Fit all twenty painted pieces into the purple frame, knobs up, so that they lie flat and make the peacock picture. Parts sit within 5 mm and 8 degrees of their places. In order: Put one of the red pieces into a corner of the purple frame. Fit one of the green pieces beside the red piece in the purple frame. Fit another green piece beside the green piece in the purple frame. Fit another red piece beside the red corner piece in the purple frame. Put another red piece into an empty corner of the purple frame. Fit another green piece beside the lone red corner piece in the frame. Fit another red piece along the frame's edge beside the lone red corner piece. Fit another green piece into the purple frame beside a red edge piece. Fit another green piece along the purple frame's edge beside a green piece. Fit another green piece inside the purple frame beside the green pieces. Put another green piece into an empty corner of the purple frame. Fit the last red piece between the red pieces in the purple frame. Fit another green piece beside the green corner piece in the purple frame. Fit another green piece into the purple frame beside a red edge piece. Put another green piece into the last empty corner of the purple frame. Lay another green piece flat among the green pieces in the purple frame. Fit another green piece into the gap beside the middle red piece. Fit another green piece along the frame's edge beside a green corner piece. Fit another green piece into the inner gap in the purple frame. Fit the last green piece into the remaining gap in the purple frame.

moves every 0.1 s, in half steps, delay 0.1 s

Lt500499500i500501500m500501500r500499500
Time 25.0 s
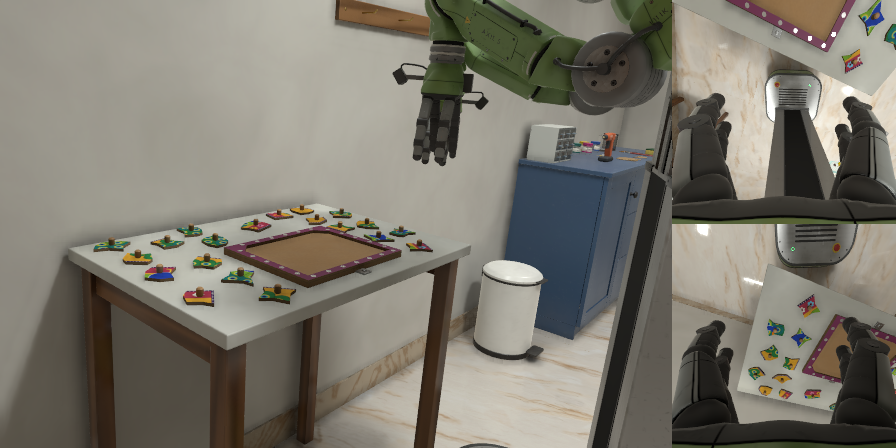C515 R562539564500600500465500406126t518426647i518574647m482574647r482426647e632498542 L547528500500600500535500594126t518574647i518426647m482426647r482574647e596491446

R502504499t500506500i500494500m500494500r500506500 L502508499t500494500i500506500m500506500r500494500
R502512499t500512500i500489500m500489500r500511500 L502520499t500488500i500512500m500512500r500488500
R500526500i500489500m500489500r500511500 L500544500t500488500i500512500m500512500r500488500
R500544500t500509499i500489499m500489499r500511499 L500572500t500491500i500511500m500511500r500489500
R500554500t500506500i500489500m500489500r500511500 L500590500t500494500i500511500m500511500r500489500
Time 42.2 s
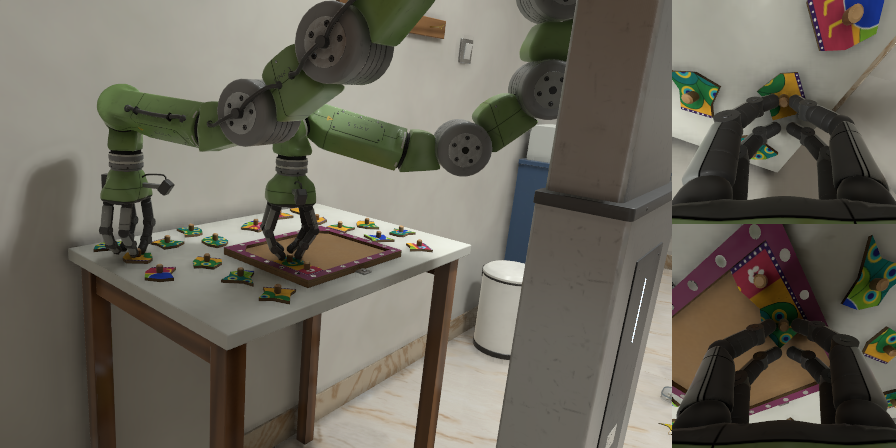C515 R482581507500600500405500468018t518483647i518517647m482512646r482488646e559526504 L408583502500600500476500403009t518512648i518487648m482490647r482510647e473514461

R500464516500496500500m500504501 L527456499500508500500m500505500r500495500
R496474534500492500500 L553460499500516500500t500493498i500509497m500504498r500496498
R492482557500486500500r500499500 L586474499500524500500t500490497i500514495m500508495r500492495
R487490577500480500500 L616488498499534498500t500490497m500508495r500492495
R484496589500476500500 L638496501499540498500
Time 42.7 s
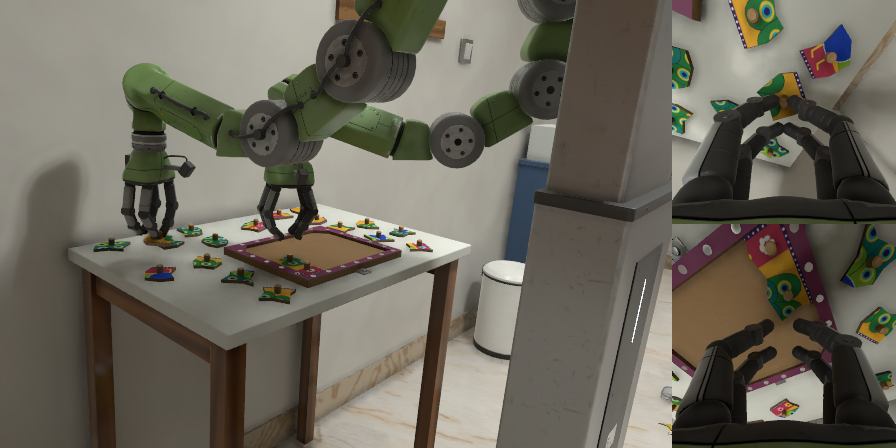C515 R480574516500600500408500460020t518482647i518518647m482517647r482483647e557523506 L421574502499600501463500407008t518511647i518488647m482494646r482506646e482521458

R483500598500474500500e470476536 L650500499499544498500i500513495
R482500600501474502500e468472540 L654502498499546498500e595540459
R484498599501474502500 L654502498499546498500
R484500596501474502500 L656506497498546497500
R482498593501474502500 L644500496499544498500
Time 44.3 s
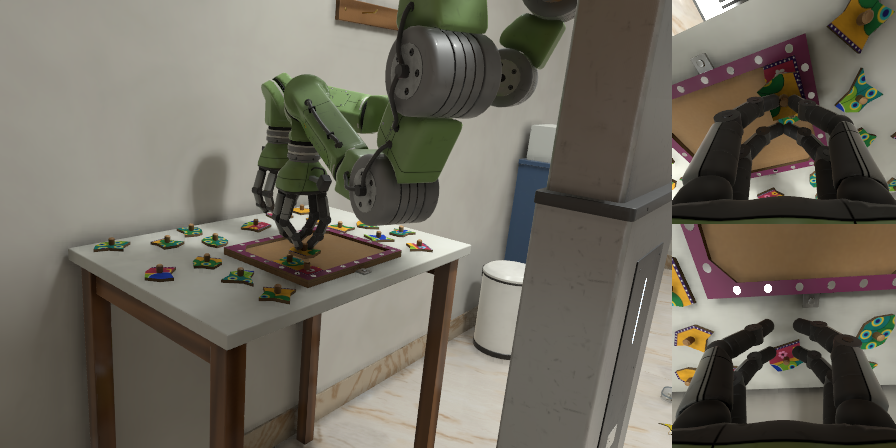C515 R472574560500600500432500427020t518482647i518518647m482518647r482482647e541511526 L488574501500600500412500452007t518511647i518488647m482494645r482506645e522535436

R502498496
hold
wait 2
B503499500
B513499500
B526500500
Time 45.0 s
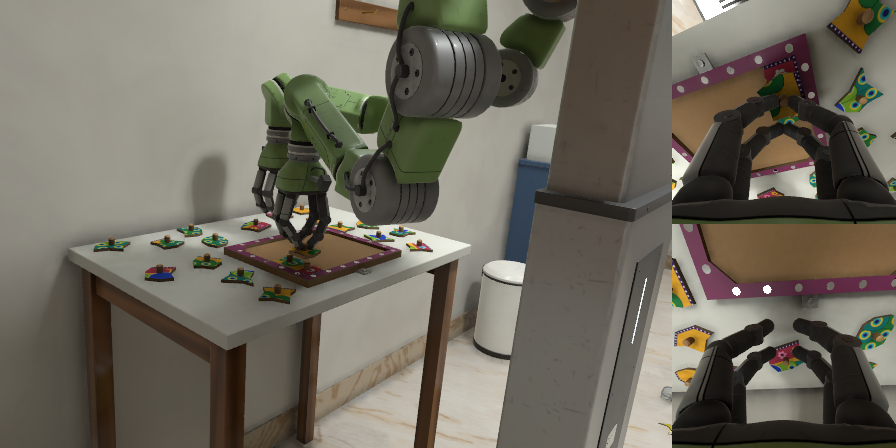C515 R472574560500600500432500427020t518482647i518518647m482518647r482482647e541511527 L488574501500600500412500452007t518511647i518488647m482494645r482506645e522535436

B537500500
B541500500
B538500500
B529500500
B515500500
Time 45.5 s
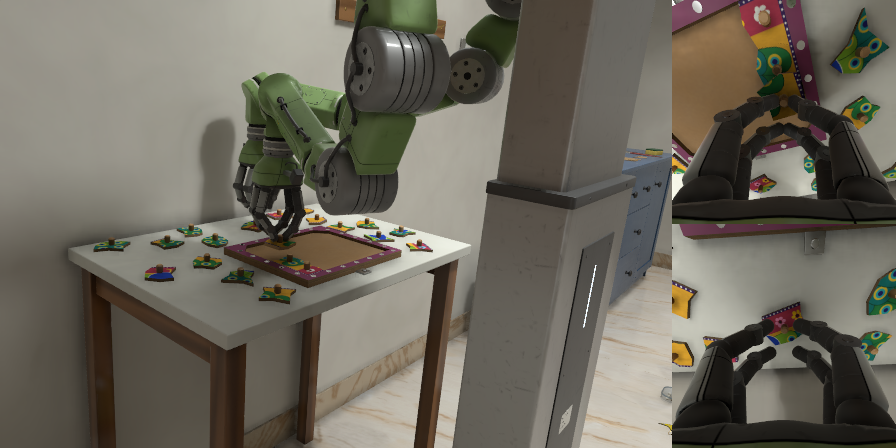C515 R458575572501600500432500427020t518482647i518518647m482518647r482482647e528511538 L474574514501600499412500452007t518511647i518488647m482494645r482506645e508535448

hold
hold
hold
hold
hold
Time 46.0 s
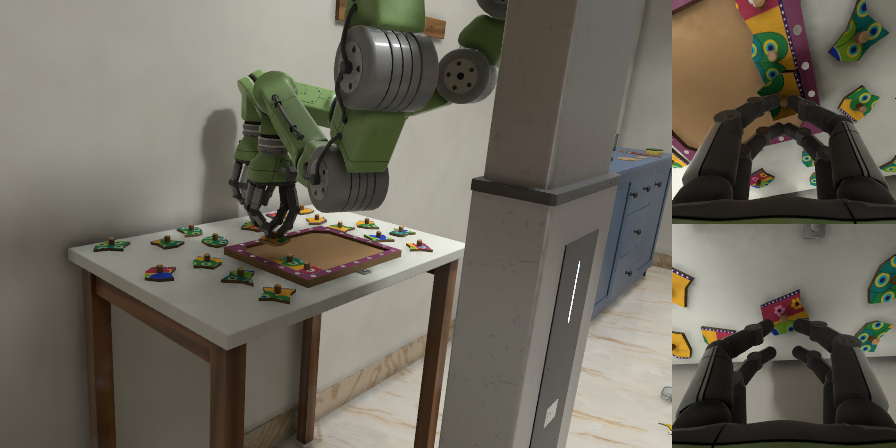C515 R457573573500600500432500427020t518482647i518518647m482518647r482482647e526511540 L473573514500600500412500452007t518511647i518488647m482494645r482506645e506535450

hold
hold
hold
hold
R502504499 L502504499
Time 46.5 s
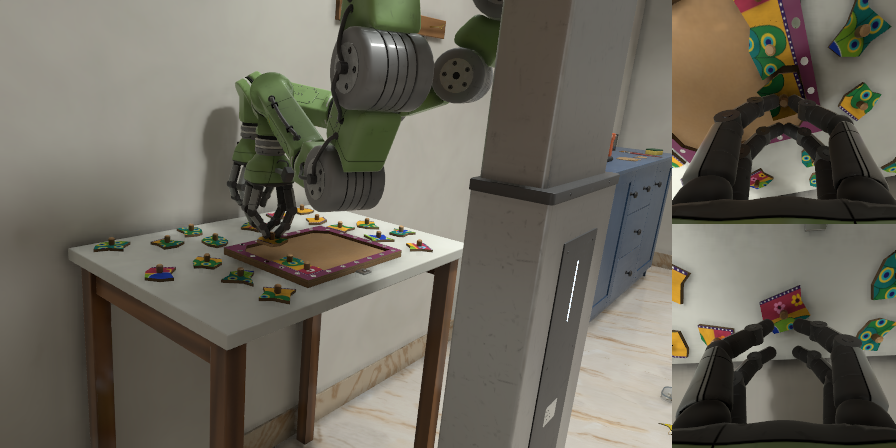C515 R455574574500600500432500427020t518482647i518518647m482518647r482482647e525511541 L472574516500600500412500452007t518511647i518488647m482494645r482506645e506535450

R500514503 L498512501
R500522503 L498522501
R502522499 L500528500
R502512499501500502500 L502520499
L503506498501500502500
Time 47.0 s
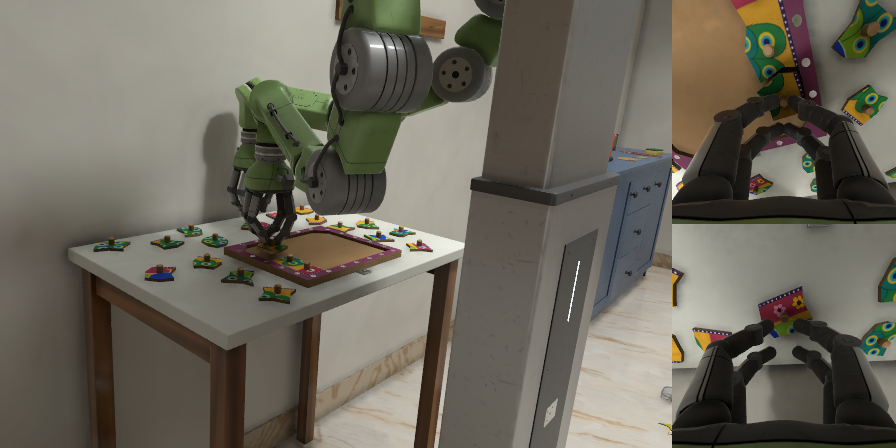C515 R455578575501600500432500427020t518482647i518518647m482518647r482482647e525512541 L472578516500600499412500452007t518511647i518488647m482494645r482506645e506536450

L503498498
hold
hold
hold
R500500500 L500500500
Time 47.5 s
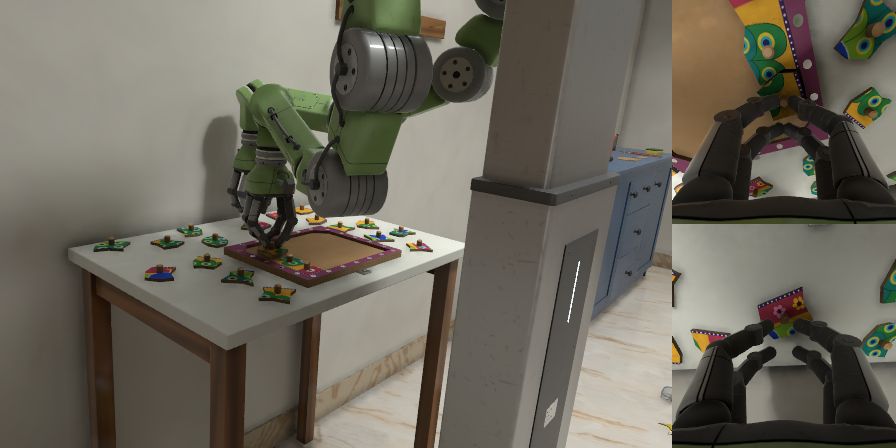C515 R456579574500600500432500427020t518482647i518518647m482518647r482482647e525512541 L472579515500600500412500452007t518511647i518488647m482494645r482506645e506536449

L499500498
hold
hold
hold
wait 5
R502508499 L500500500500506497500
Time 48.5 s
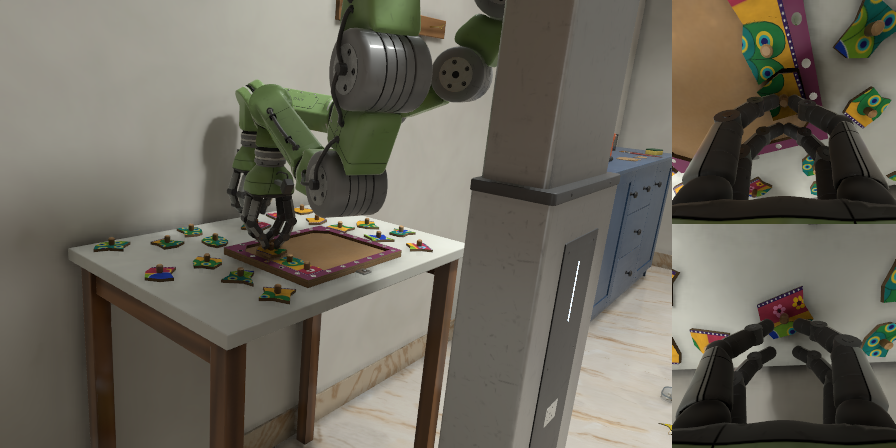C515 R455579575500600500432500427020t518482647i518518647m482518647r482482647e525512541 L471579515500600500412500452007t518511647i518488647m482494645r482506645e506537449

R502518499 L500500500502510496500
R500522497 L502502499502510496500
R502520499t500504500i500497500m500497500r500503500 L503504498502506496500t500494497i500510496m500506497r500494497
R502512499t500506500i500494500m500495500r500505500 L503510495t500498499i500503499m500502499r500498499
Rm500495500 L503512490t500501500i500499500m500499500r500501500
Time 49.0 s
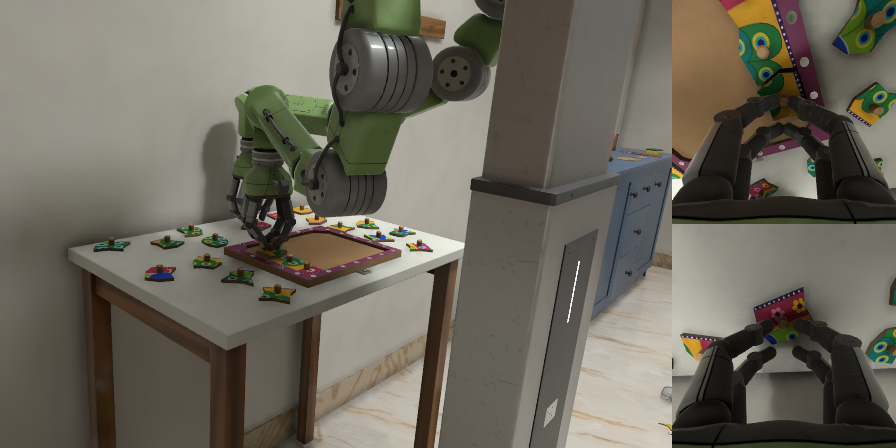C515 R455583574500600500432500427019t518483647i518518647m482517647r482483647e525513541 L471580515503600501409503458007t518511647i518488647m482494645r482506645e506537449

Rt500506500i500494500m500495500r500505500 L504508492t500501500m500499500r500501500
Rt500506500i500494500m500495500r500505500 L503502495t500502500i500498500m500498500r500502500
Rt500501500i500499500m500495500r500505500 Lt500503500i500498500m500498500r500502500
R502496499t500500499i500499499m500494500r500505500 L502496499t500505500i500495499m500493500r500507500
R502482499m500494500r500505500 L500482500t500505499m500491500r500509500
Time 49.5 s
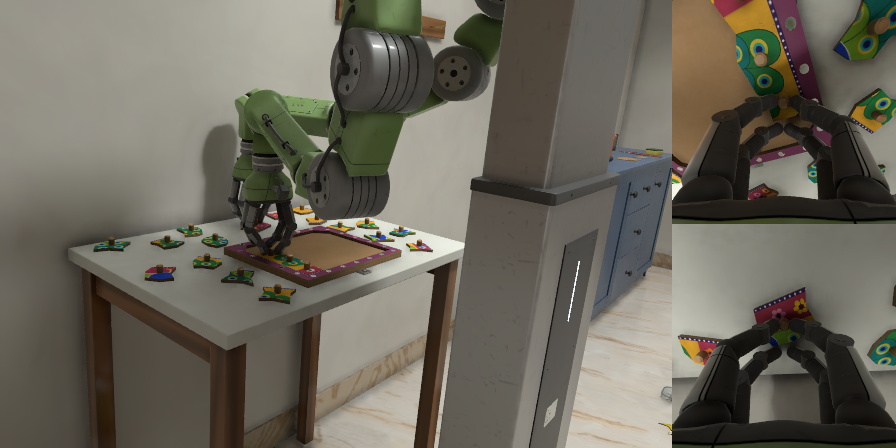C515 R455584574500600500432500427009t518489648i518513648m482510647r482490647e525513541 L472582514503600501409504458013t518513647i518485648m482492646r482508646e507537448

R503466498t500504498i500495498m500498499r500501499 L498466501i500497500m500492501r500508501
R510456487500502500500t500508498i500490497m500495497r500505497 L491464502500494500500i500499500
R522458470500504500500t500510497i500487495m500491495r500509495 L478468505498484501500
R541468445500508500500i500487495 L450478511498470501500
R557482420500512500500 L427488517498456501500m500499500r500501500
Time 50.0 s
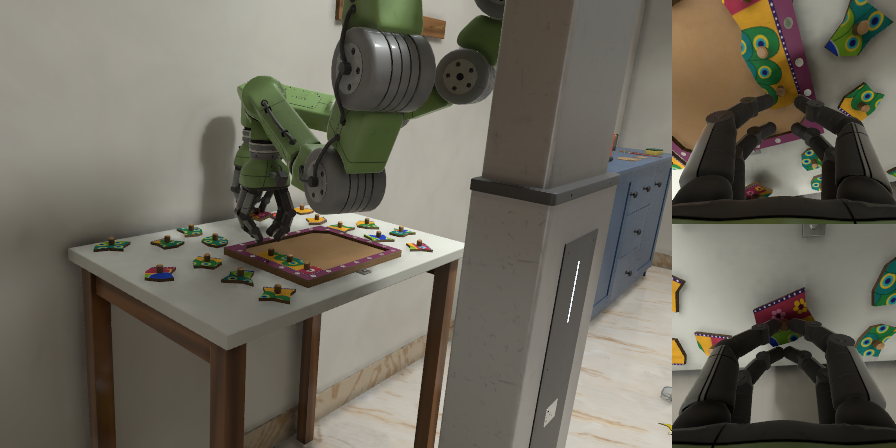C515 R457576571499600500431500428008t518489647i518513647m482506646r482493646e528514539 L469575515503600501412503453021t518518646i518481647m482483646r482517646e505535451

R570494399499514498500 L406494520498444501500
R579500384499516498500 L395498522498436501500
R584502378499518498500 L393498523498434501500
R586502376499518498500 L393498523498434504500
R586502376499518498500 L395498522498432504500
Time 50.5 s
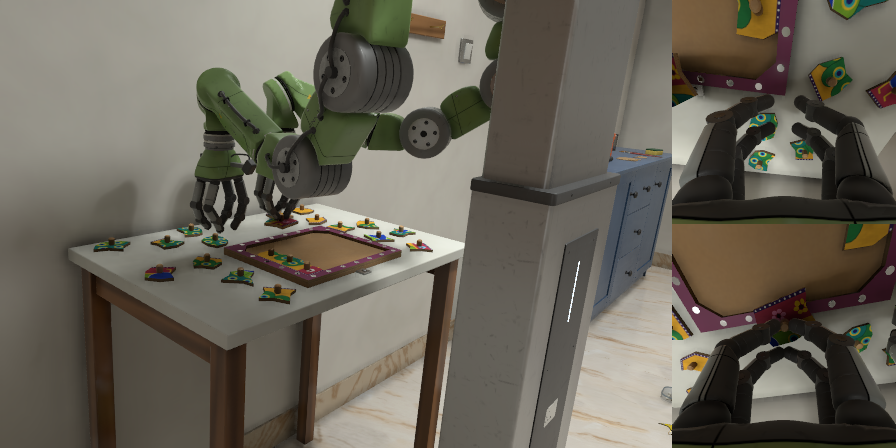C515 R475573545499600501422499438007t518490647i518513647m482505646r482494646e549523524 L445574520503600501446502416021t518518646i518481647m482482647r482518647e491533464

R586502379498518497500 L396498520500434503500
R577508388498516497500 L406506520500440503500
R565518405499512498500 L421516516501448504500
R548528432499510498500 L446524512501462504500
R531532458 L468524508500476503500
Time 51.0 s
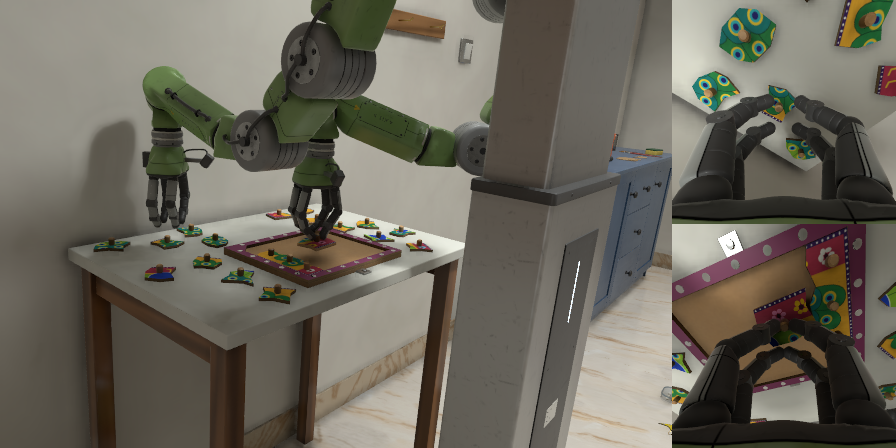C515 R495575516499600501414500450007t518490647i518513647m482505646r482494646e571528517 L418575526501600500500500400021t518518646i518481647m482482647r482518647e474525475

R517522479 L487514503
R507508492
R503500498497502500500 L504500499501500502500
hold
hold
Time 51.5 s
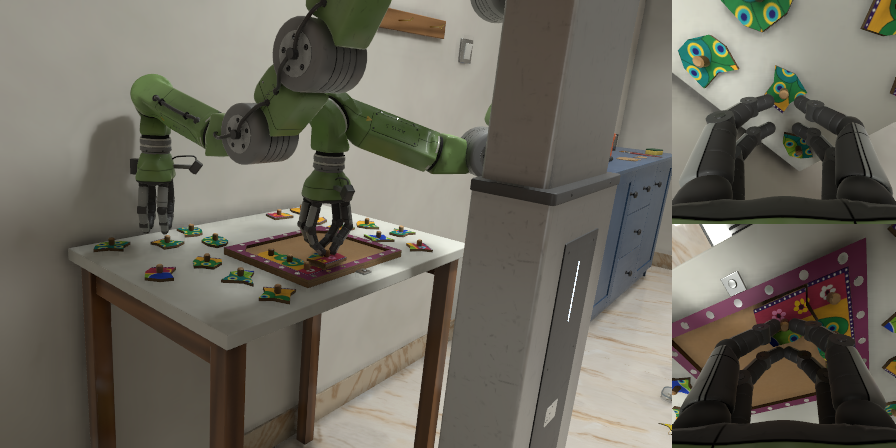C515 R499579510500600500412500452007t518490647i518513647m482505646r482494646e575530517 L414579527500600500511500401021t518518646i518481647m482482647r482518647e472523476

hold
R500500500
hold
hold
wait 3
R503502500
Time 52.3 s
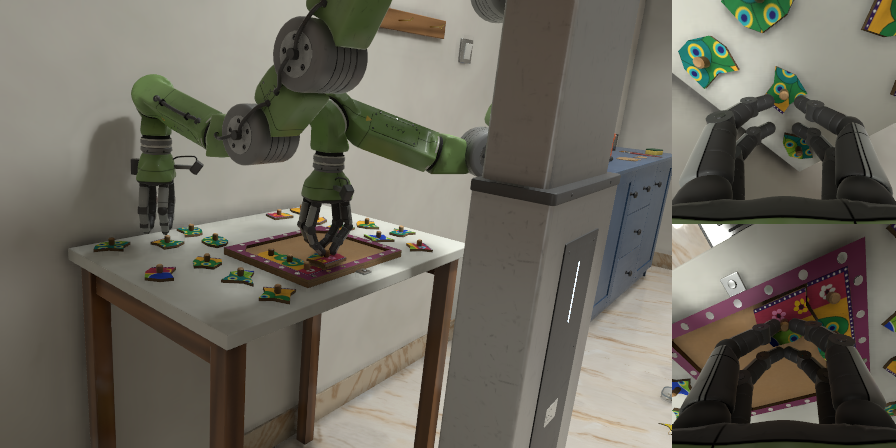C515 R499579510500600500412500453007t518490647i518513647m482505646r482494646e575530517 L414579527500600500511500401021t518518646i518481647m482482647r482518647e472524476

R504506499501502502500t500506497i500490496m500494497r500506497
R502512493t500502499i500497499m500498499r500502499
R501514489t500499500i500501500m500501500r500499500
R500508490t500499500m500501500r500499500
Rt500498500i500502500m500502500r500498500
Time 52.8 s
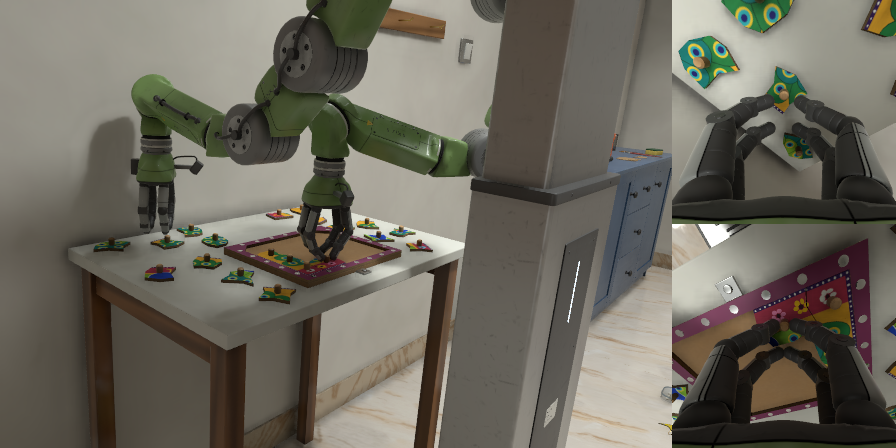C515 R500582509500600500412500453010t518488647i518514647m482507646r482492646e576531517 L414579527500600500511500401021t518518646i518481647m482482647r482518647e472524476

R502500499t500498500i500502500m500502500r500498500
R503498500t500495500i500505500m500508500r500494500e497494500
R503482500t500494499m500509500r500492500e497488500 Le498496501
R501466502500502500500t500496499i500502499m500509500
R497464512500504500500m500505501r500495501
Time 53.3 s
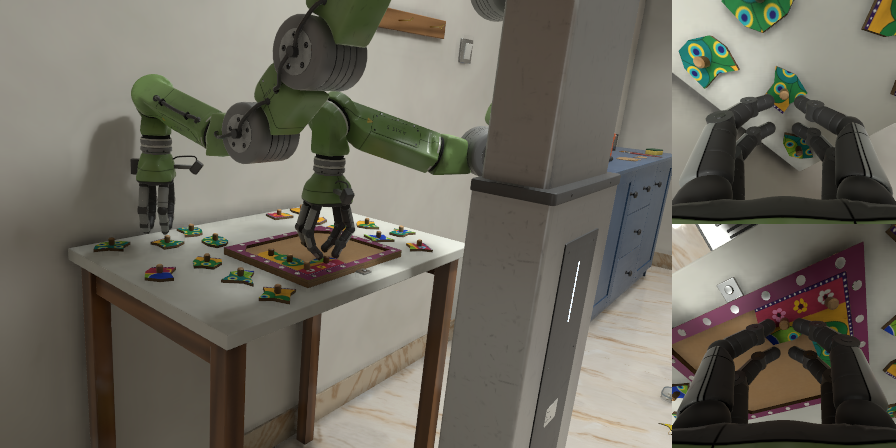C515 R500580508500600500412500453020t518482647i518518647m482514646r482486646e575530517 L414579527500600500511500401021t518518646i518481647m482482647r482518647e472523476

R492468529500508500500r500497501
R485478558500516500500
R476488585500522500500
R469494609500528500500
R466498621502532499500
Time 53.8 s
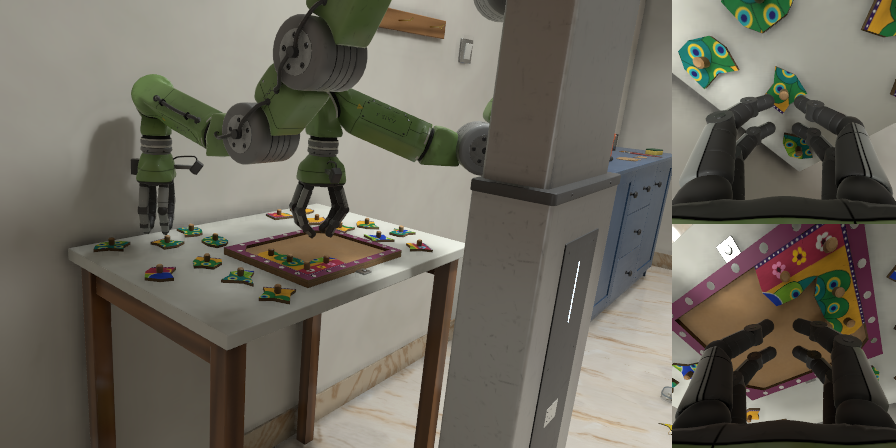C515 R495574523499600499406499466020t518482646i518518647m482518647r482483647e571528517 L414579527500600500511500401021t518518646i518481647m482482647r482518647e472523476

R465498627502534499500
R465498627503534500500
R465498627503534500500
R463498628501534502500
R463498628501534502500
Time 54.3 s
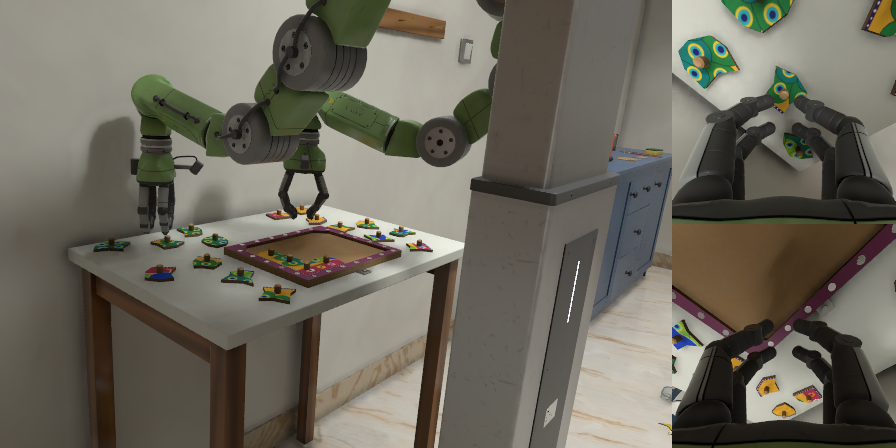C515 R485573557500600499400500496020t518482646i518518647m482518647r482482647e556526525 L414579527500600500511500401021t518518646i518481647m482482647r482518647e472523476

R463498628503534500500
R465498627503534500500
R464498622504534502500
R467506613504532502500 L502498499
R471516596501526502500
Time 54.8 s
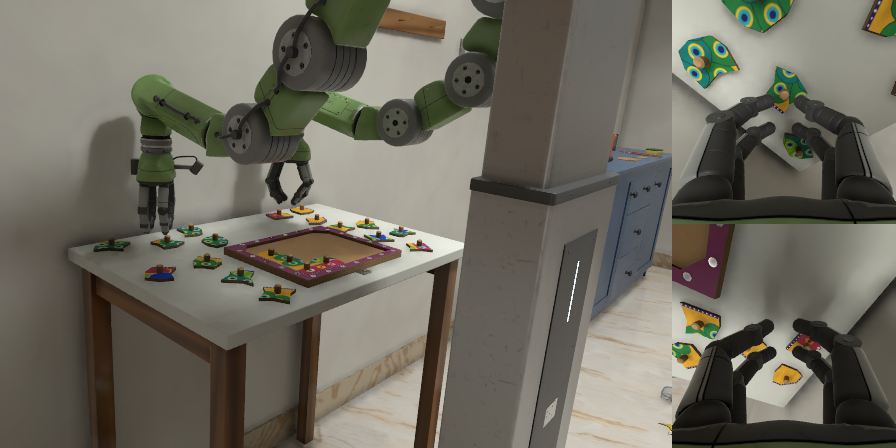C515 R475574591501600500404501527020t518482646i518518647m482518647r482482647e539520543 L414579527500600500511500401021t518518646i518481647m482482647r482518647e472523476

R481522566501518502500
R488520540502512503500
R495514517
hold
hold
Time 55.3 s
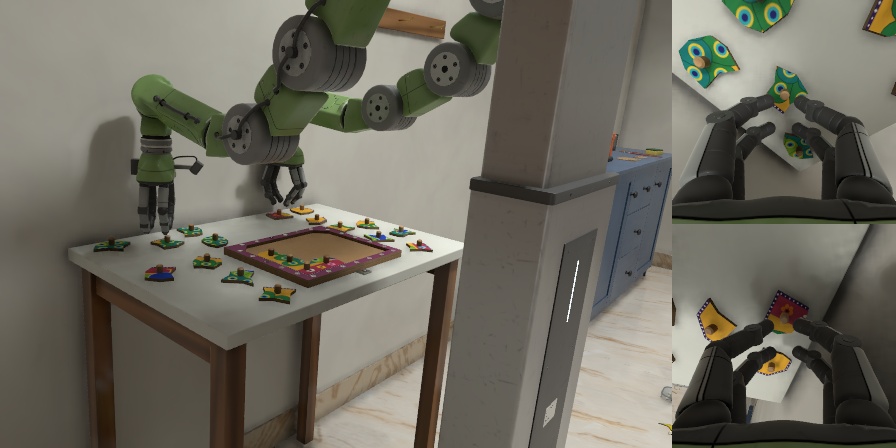C515 R472579604500600499408500539020t518482646i518518647m482518647r482482647e531514554 L414579527500600500511500401021t518518646i518481647m482482647r482518647e472523476

R500498497
hold
hold
R502498499
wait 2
R502508499
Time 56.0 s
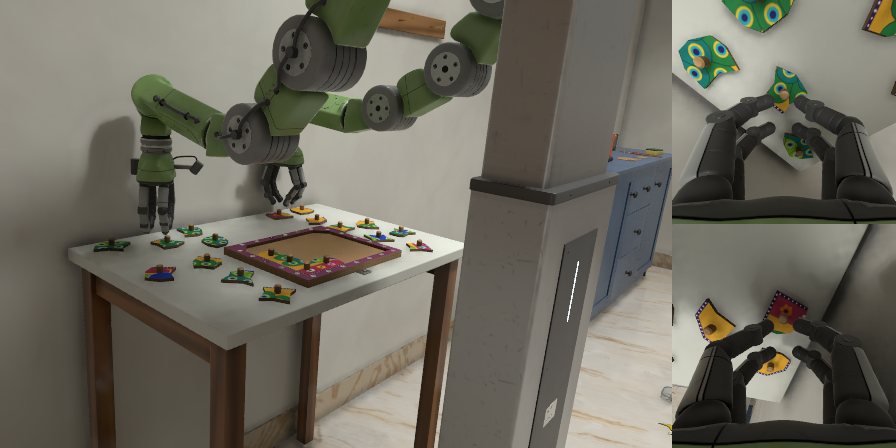C515 R471579604499600500408500539020t518482646i518518647m482518647r482482647e531514554 L414579527500600500511500401021t518518646i518481647m482482647r482518647e472523476

R502518499
R502522499
R502518499t500502500i500497500m500497500r500503500
R502512499t500504500i500495500m500494500r500505500
R502504499t500504500
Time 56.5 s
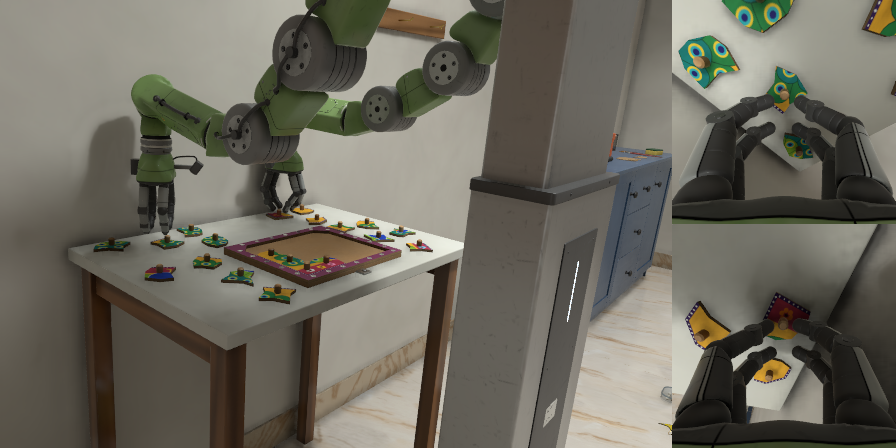C515 R471583604500600500408500539018t518483646i518517647m482517647r482483647e531514554 L414579527500600500511500401021t518518646i518481647m482482647r482518647e472523476

Rt500504500i500495500m500494500r500505500
R503496498t500504500i500495500m500494500r500505500
R503482498t500504500i500495500m500494500r500505500
R503464498t500499500i500500499m500494500r500505500
R509454488500492500500t500499500r500505500
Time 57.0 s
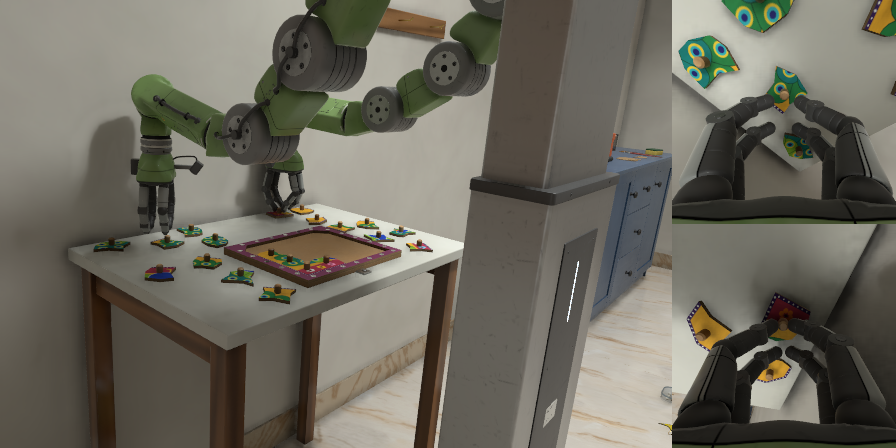C515 R471581604499600500408499539009t518487647i518512647m482508647r482491647e531514554 L414579527500600500511500401021t518518646i518481647m482482647r482518647e472523476

R520456474500482500500t500503499i500496499m500497499r500502499
R536468452502464499500t500507498i500490497m500493496r500506497
R551482429500448497500t500509497i500487496m500490494r500509495e549524449 Le497500502
R565494411499434498500
R573498399499424498500m500491496
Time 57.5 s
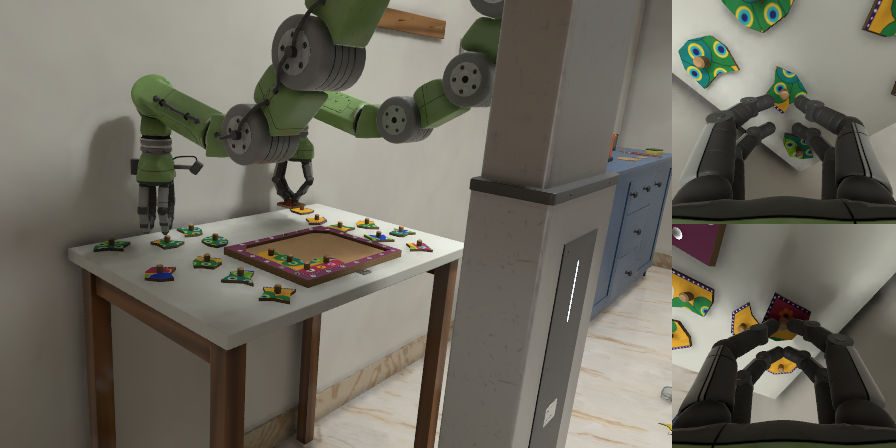C515 R480573592499600501400499509007t518488647i518511647m482505646r482493646e539519546 L414579527500600500511500401021t518518646i518481647m482482647r482518647e472524476

R577502391499420498500
R577502388499418498500
R576502387500418497500
R578502385500420497500
R579502384498420497500
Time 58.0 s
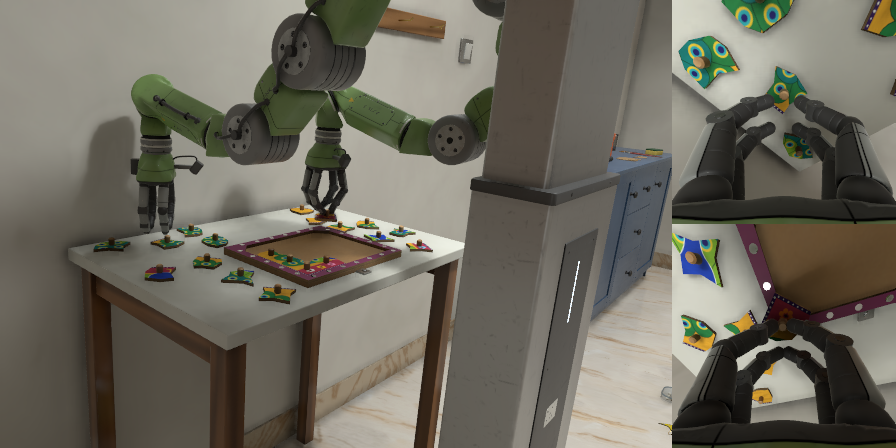C515 R500573563499600501420500440007t518488647i518511647m482505646r482493646e562525525 L414579527500600500511500401021t518518646i518481647m482482647r482518647e472524476

R579504384498420497500
R574510393499428498500e599482458 Le498500501
R566518410499438498500
R548528434499454498500
R529530459499472498500
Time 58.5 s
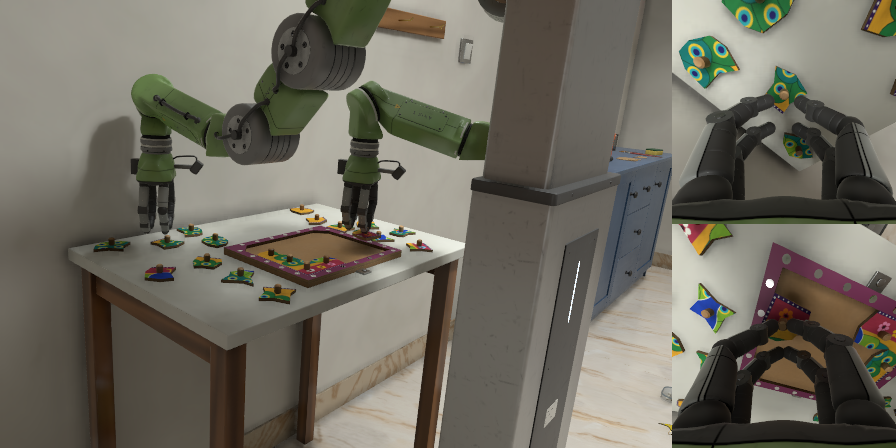C515 R518576537499600501471501404007t518488647i518511647m482505646r482493646e589522512 L414579527500600500511500401021t518518646i518481647m482482647r482518647e472524476

R514520479499488498500
hold
R502500499498500501500
hold
hold
